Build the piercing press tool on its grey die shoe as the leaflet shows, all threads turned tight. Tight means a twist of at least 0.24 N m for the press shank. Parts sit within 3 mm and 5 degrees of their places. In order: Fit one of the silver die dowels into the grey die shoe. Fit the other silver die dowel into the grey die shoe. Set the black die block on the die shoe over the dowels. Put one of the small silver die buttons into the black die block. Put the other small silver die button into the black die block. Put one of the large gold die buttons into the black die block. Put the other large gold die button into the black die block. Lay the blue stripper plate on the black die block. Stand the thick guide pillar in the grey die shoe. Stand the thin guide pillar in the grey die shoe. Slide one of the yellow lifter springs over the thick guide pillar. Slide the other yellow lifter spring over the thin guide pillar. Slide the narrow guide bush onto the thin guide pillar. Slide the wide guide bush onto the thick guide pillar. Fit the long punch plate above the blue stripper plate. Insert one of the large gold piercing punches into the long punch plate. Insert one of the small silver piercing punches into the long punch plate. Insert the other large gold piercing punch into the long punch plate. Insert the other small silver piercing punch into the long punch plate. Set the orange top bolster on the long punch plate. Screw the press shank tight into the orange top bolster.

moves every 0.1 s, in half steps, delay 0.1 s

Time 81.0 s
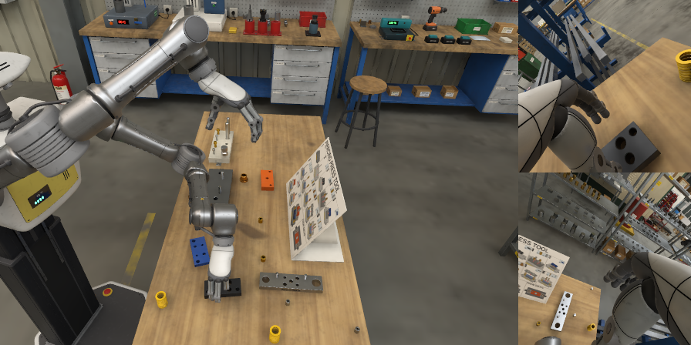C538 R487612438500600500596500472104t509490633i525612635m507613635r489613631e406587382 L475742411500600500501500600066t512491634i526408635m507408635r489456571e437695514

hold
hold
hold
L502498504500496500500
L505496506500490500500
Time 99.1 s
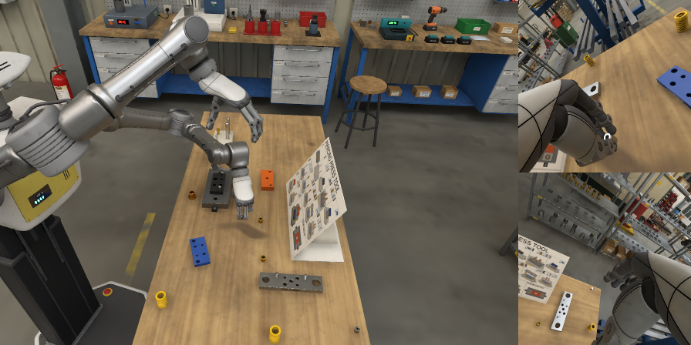C538 R487612438500600500596500472104t509490633i525612635m507613635r489613631e406587382 L487729482501600500476500597005t517462634i526441635m506441635r489454560e418683566

L447488597502530504500t499490497
L446488595501530502500t499490497
L446488595499528503500t499490497
L445488598499528503500t499490497
L445490598501528502500t499490497
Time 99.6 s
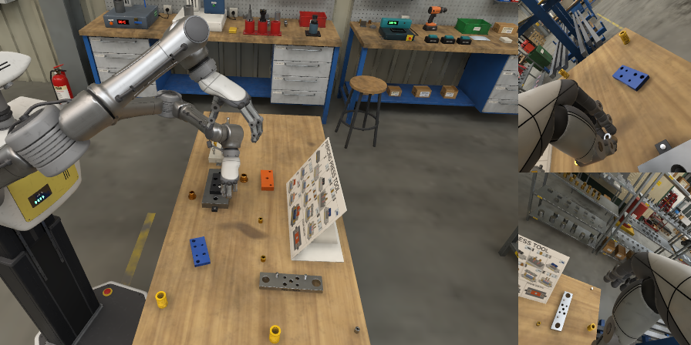C538 R487612438500600500596500472104t509490633i525612635m507613635r489613631e406587382 L472726508501600500502500600005t517462634i526441635m506441635r489454560e404670583

L444494596501528502500t499490497
L447502592501528502500t499490497
L451520588499526503500t499490497
L459534575499522503500t499490497
L473538546501514502500t499490497
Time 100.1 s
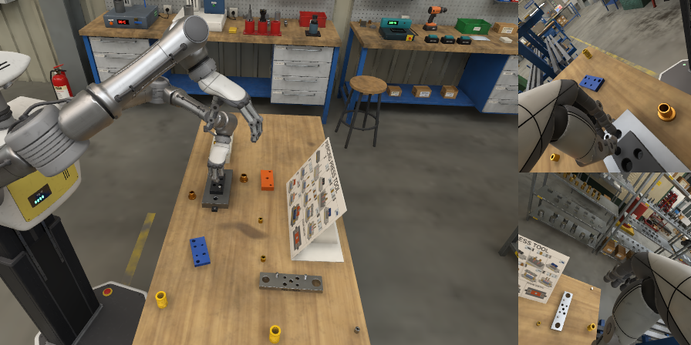C538 R487612438500600500596500472104t509490633i525612635m507613635r489613631e406587382 L459730531500600500526500597005t517462634i526441635m506441635r489454560e392662591

L489530519t498490497
L496518502t498490497
L499504498t498490497
Lt498490497
Lt498490497
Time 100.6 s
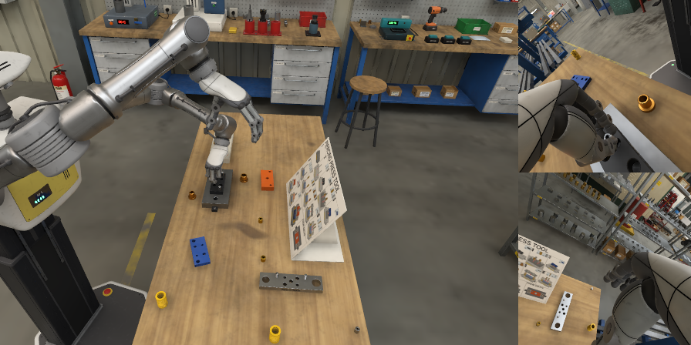C538 R487612437500600500596500472104t509490633i525612635m507613635r489613631e406587382 L458734534500600500528500596005t517462634i526441635m506441635r489454560e392664591

Lt498490497
Lt498490497
L499498498t498490497
L501498497t498490497
Lt498490497
Lt498490497
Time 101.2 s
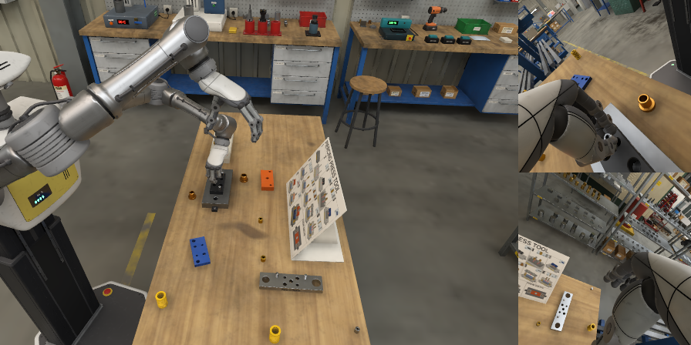C538 R487612438500600500596500472104t509490633i525612635m507613635r489613631e406587382 L459734534500600500528500596005t517462634i526441635m506441635r489454560e392664591

Lt497490497
Lt497490497
L496500500499500498500t497490497
L495504498498500496500t497490497
L494510496498500496500t497490497
L494514496498500496500t497490497
L496514497t497490497
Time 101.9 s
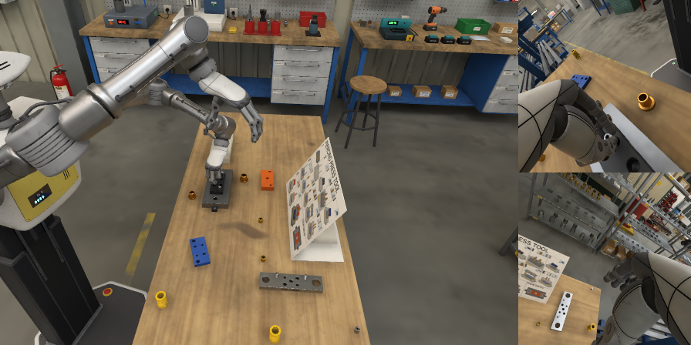C538 R487612438500600500596500472104t509490633i525612635m507613635r489613631e406587382 L458736533502600499528500596005t516462634i526441635m506441635r489454560e391665591

L497512499499500498500t497490497
L497508499t497490497
Lt497490497
Lt497490497
Lt497490497
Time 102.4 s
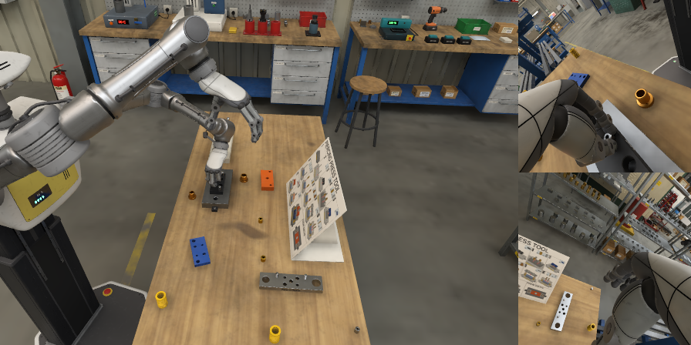C538 R487612438500600500596500472104t509490633i525612635m507613635r489613631e406587382 L458739533503600498528501596005t516462634i526441635m506441635r489454560e390667591

Lt497491497i499504499m500505498
Lt498496499i499502499m500502499
Lt500501500i500500499m500499500
Li500499500
Lm500499500
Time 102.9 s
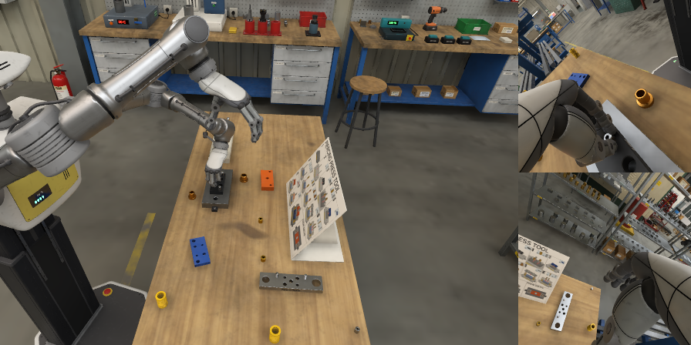C538 R487612438500600500596500472104t509490633i525612635m507613635r489613631e406587382 L458739533503600498528501596007t516464634i526441635m506440635r489454560e390667591

Lt500501500i500499500m500499500
Lt500502500i500498500m500498500
Lt499506500i500493500m500493500r500501502
Lt499507500i500490500m500490500r500502505
Lt499505500r500501506
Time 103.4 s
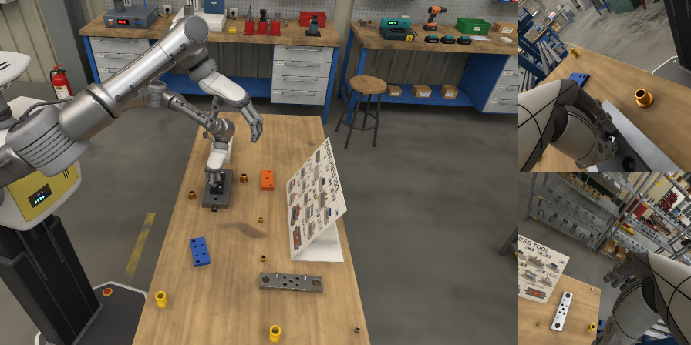C538 R487612438500600500596500472104t509490633i525612635m507613635r489613631e406587382 L458739533503600498528501596016t516468634i526435635m506435635r489454561e390667591

Lt500501500r500501506
L497492499r500501506
L497484499e509486500
L497470499e504482503
L496456497r500500501e502480504
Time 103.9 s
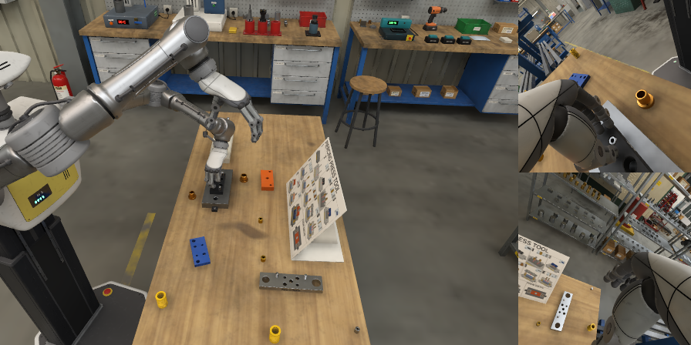C538 R487612438500600500596500472104t509490633i525612635m507613635r489613631e406587382 L458737533503600499528501596025t515470634i526429635m506429636r489456570e390664592

L496456497e504478503
L497468499
L497482499
L497492499
hold
